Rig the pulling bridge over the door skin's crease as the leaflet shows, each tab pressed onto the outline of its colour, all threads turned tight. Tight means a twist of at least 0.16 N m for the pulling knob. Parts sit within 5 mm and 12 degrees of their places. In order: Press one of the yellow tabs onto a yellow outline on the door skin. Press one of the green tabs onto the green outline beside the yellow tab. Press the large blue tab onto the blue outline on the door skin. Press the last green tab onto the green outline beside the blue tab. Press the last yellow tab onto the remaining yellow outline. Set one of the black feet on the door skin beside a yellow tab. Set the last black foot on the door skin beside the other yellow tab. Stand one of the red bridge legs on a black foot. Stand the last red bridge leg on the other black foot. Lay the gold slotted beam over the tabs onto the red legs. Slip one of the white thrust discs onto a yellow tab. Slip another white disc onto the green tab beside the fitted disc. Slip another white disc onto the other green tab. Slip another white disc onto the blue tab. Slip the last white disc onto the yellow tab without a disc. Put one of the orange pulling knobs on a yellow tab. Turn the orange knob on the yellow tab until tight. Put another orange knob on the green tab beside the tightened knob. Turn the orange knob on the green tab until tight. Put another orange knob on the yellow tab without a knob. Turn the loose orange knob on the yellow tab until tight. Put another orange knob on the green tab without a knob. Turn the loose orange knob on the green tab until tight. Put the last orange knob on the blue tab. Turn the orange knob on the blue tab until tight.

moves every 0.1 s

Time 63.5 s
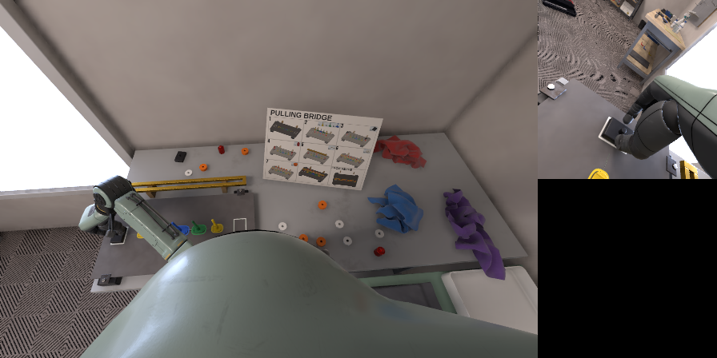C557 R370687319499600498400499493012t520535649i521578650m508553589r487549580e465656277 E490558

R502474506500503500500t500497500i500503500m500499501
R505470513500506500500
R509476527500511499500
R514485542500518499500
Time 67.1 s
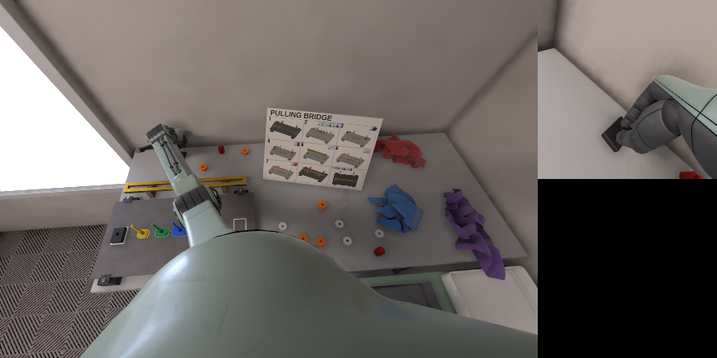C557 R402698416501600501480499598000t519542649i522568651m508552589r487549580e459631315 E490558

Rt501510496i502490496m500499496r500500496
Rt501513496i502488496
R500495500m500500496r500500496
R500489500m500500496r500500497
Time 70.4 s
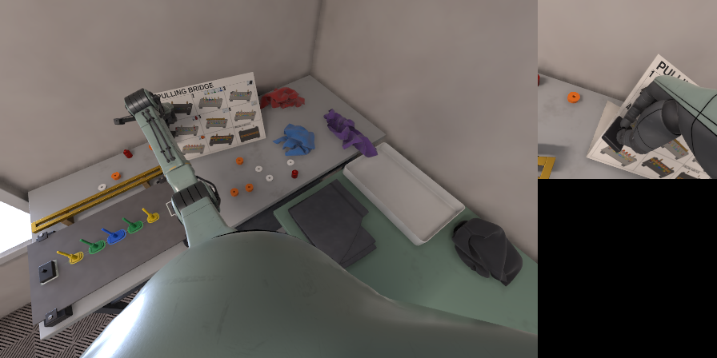C557 R403664416500600501480499598000t520543648i523567650m508554576r486552568e457629317 E490558

B493501491
R498501500 B498500502
B500500511
Rt503512497 B501500521
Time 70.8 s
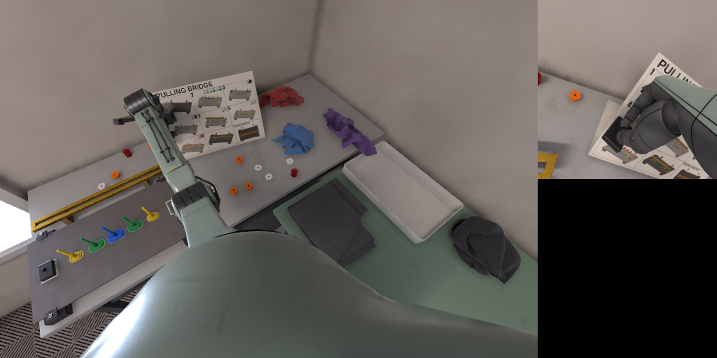C557 R402665415501600501480499598000t520543648i523567650m508554576r486552568e459629316 E490558

R499500499 B501500530
R498499499 B500500538
B500500546
B500500552
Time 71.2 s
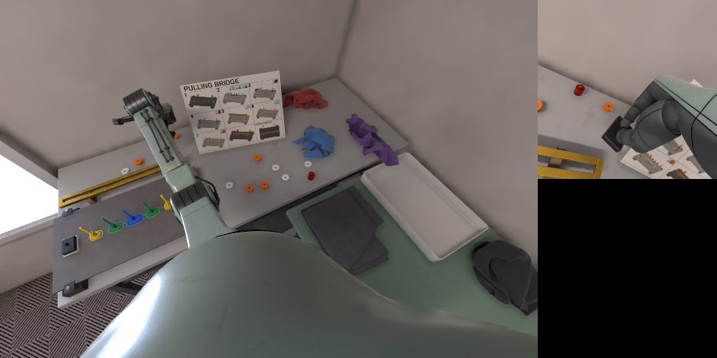C557 R402664415501600501480499598000t520544649i522567650m508554576r486552568e460628317 E490558

R499500499 B500500557
B500500560
B500500562
B500500562
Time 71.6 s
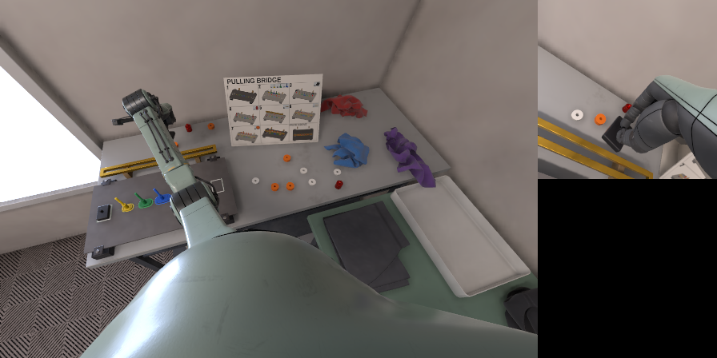C557 R402665415501600501480499598000t520544649i522567650m508554576r486552568e458628316 E490558

B500500562
B500500559
B500501555
B500501548
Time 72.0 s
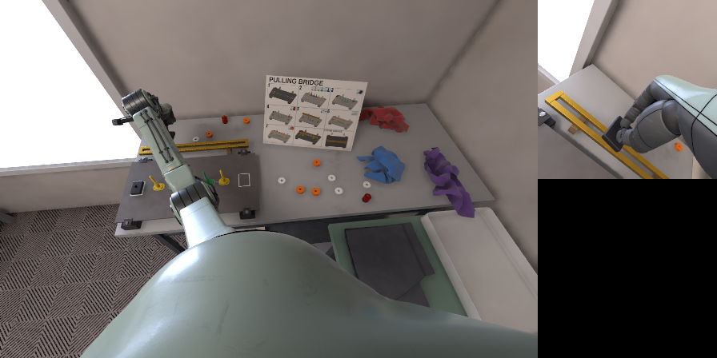C557 R402665415501600501480499598000t520544649i522567650m508554576r486552568e459628317 E490558

B500501542
B500501534
R501500501 B500501526
R502500501 B500501516
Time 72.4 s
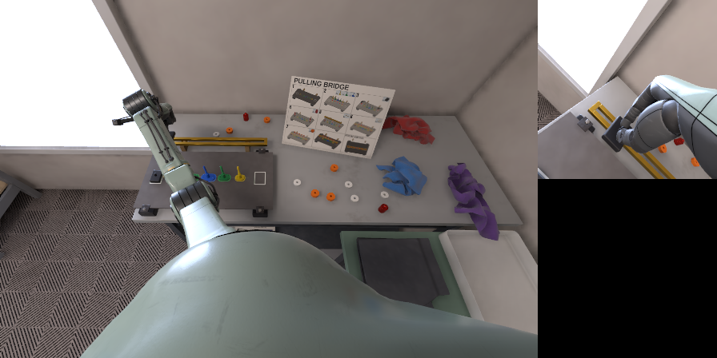C557 R402665415501600501480499598000t520544649i522567650m508554576r486552568e458628316 E490558

R502499501
R502499501 B502501496
Rt504511496 B507500484
B512500471
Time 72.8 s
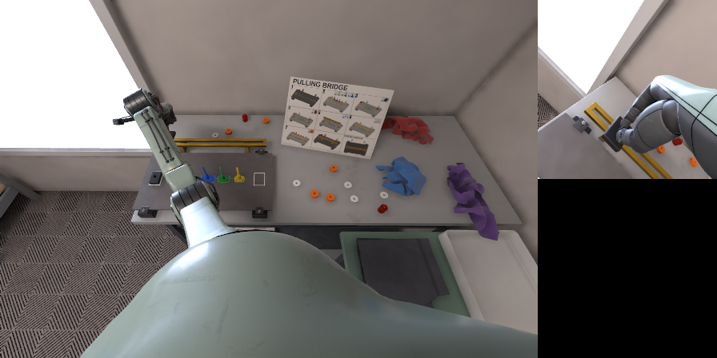C557 R402664416501600501480499598000t521544649i522567650m508554576r486552568e457628316 E490558

R501502503 B517500460
R502502503 B522500450
B525499442
B526499437
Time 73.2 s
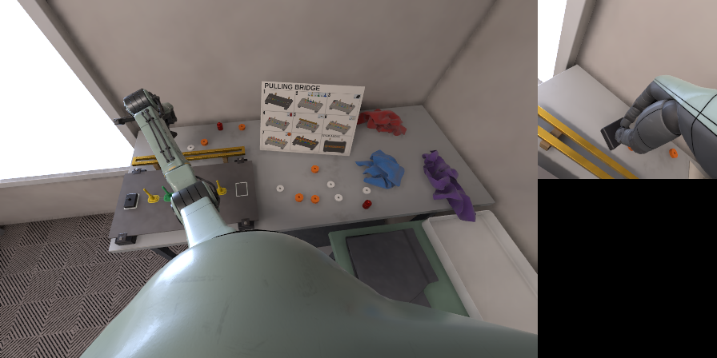C557 R403665416501600501480499598000t523544648i522567650m508554576r486552568e457628314 E490558

R502499500t500511497 B527499436
B527498436
B525498439
B523499447
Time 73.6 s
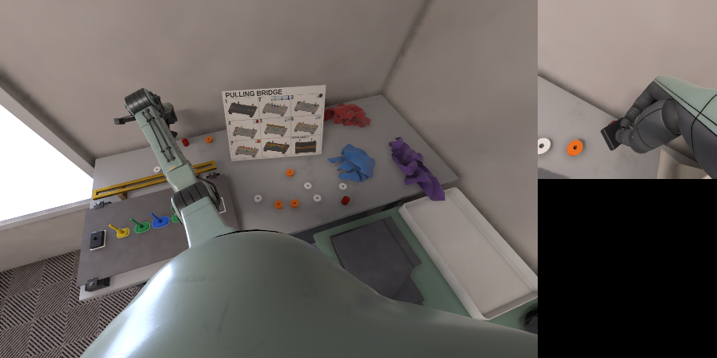C557 R403665415501600501480500598000t522544649i522567650m508554576r486552568e457628314 E490558

B520499456
R499499498 B515499465
R499499498 B509499477
B504499491
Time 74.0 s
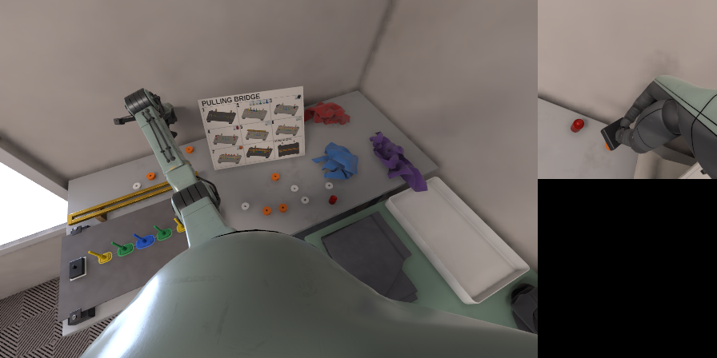C557 R403665415501600500480500598000t522544649i522567650m508554576r486552568e458628315 E490558

R498498497
Rt499511496
R499500500
hold
